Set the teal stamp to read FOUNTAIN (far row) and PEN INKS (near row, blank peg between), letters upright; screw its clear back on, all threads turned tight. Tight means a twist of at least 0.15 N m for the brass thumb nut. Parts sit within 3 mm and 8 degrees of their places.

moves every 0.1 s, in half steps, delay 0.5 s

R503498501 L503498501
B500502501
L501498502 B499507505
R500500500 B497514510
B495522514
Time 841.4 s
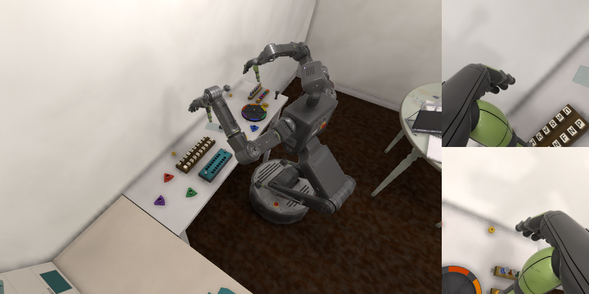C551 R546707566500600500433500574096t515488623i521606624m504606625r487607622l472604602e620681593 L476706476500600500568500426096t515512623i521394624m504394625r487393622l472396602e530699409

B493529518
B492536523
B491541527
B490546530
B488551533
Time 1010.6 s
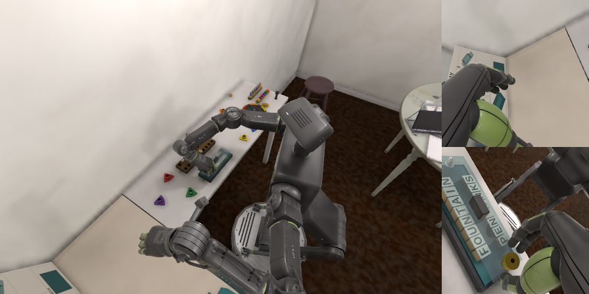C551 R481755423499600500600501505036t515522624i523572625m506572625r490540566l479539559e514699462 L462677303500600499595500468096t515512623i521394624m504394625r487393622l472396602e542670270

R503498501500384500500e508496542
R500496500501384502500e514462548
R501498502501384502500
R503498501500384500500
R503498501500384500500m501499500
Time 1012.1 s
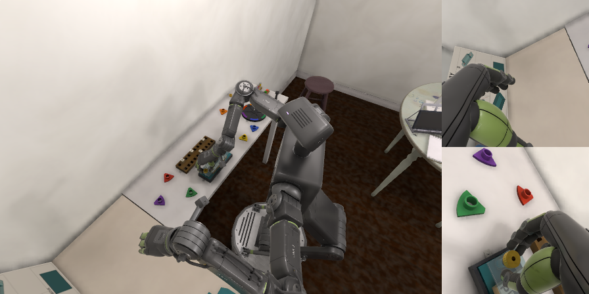C551 R481755423501600500400501490026t515526624i523567625m507566625r490540566l479539559e530681494 L462677303500600499595500468096t515512623i521394624m504394625r487393622l472396602e542670270

R501498502500508500500t501507498i499496499m499494499r500500498l500500498
R503498501501532502500t501504499i499496499m499496499r500500497
R503498501501560502500t500506498l501500497
R502500499500580500500t501507498i499496499m500497499r500500497
R503500501500590500500t501509497i499495498m500496498r500500497l501501498
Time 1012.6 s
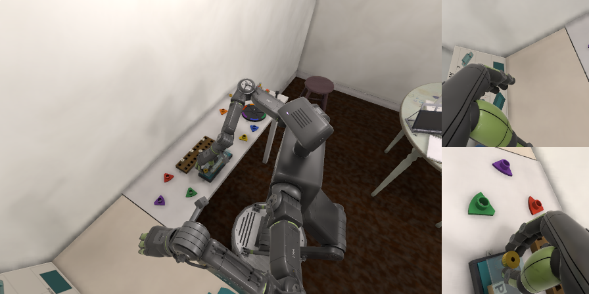C551 R481755423501600499402501478020t515529624i524563626m507565625r490540566l479539559e532681496 L462677303500600500595500468096t515512623i521394624m504394625r487393622l472396602e542670270

R503498501500592500500t502510497i499495498m500495498l500500498
R503498501500592500500t502511497i499494498m500494498r500500497l500500498
R503498501499596498500l500500498
R503498501499596498500r500501497l500501498
R503498501500594500500m500495498l500501498
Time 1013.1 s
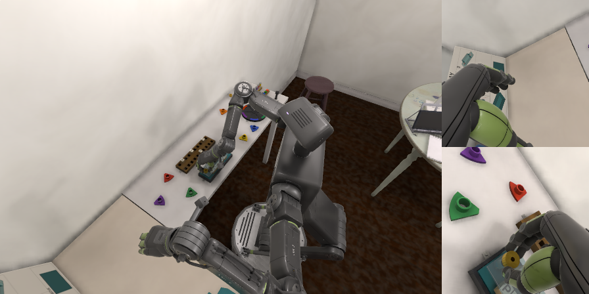C551 R481755423501600499401501517018t514530624i524563625m506563625r490540562l479539556e526682489 L462677303500600499595500468096t515512623i521394624m504394625r487393622l472396602e542670270

R504498502502594499500
R504498502499594498500r499501499l500501499
R504500502499594498500
R504500502500592500500
R504500502500592500500r500501499
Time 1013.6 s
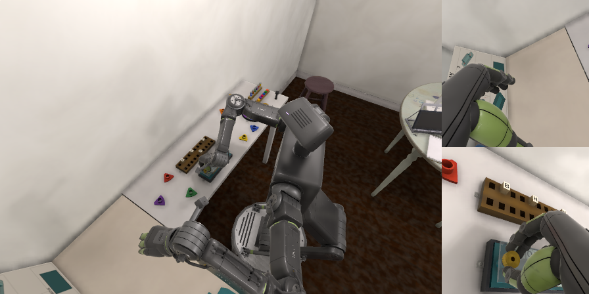C551 R481755423500600499450501586017t514531624i524563625m506562625r491541558l479540553e517687471 L462677303500600499595500468096t515512623i521394624m504394625r487393622l472396602e542670270

R501498502500594500500
R501498502500594500500
R504500502500592500500
R504498502500592500500
R502498503500592500500
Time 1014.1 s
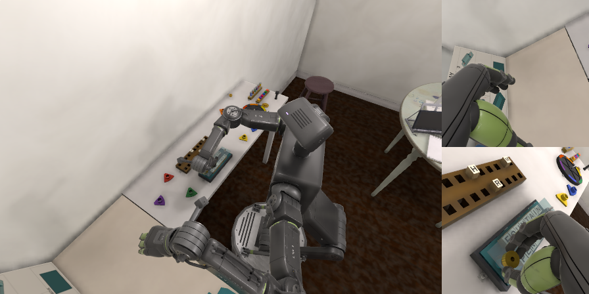C551 R480755423500600499534501594017t515530624i524562625m506561625r490542557l478541552e514694459 L461678303500600499595500468096t515512623i521394624m504394625r487393622l472396602e542670270

R502500503498594501500
R502498503498594501500
R502498503500594500500
R502498503500594500500
R502498503501594502500
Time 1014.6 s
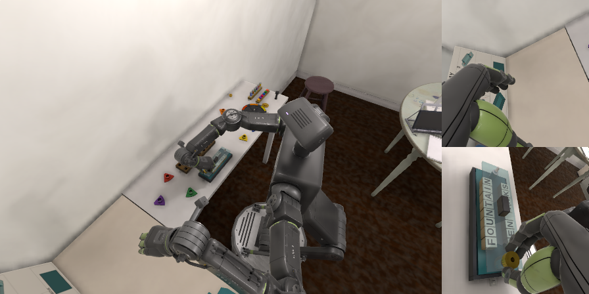C551 R480755423500600501594500534017t515530624i524562625m506561624r490543556l478542551e513697457 L461677303500600499595500468096t515512623i521394624m504394625r487393622l472396602e542670270

R502498503499594503500t504512497l500500499
R502498503499594503500
R502496503499594503500t503510498i499496499m500496499
R502496503499586503500t501504499i500498499m500498499
R501496502498574501500t499499500i500500499m500501500l500500501
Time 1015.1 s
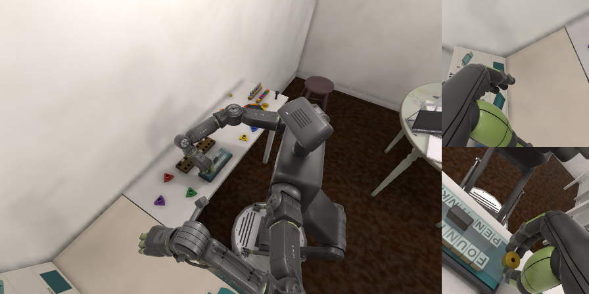C551 R480755423501600501587500450017t514530624i524562625m506562625r490543556l478542551e517700472 L462677303500600499595500468096t515512623i521394624m504394625r487393622l472396602e542670270

R501496502498548501500t499497500i500502500m500502500
R501496502499520503500t500495500i500504500m500504500
R501498502t501492500i500508501m500508500r500499504l501498502
Rt501494500l501499502
Rt501497500r500497504l501498506
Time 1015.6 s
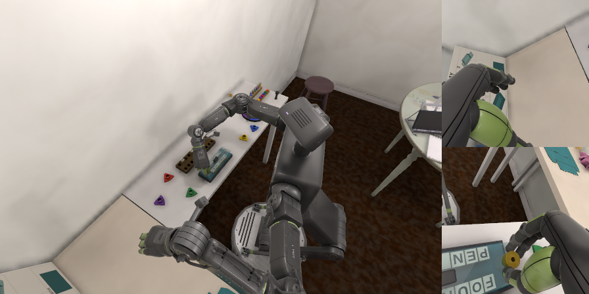C551 R480755423501600502526501404017t514530624i524562625m506562625r490543556l478542551e528700493 L462677303500600499595500468096t515512623i521394624m504394625r487393622l472396602e542670270

R504498502500486500500t501499500i500502500m500502500r500499505
R504498502500456500500l500500503
R503500501500424500500r500501503l500500502
R502500499500400500500r500500502l500500502
R503500498500388500500r500500502
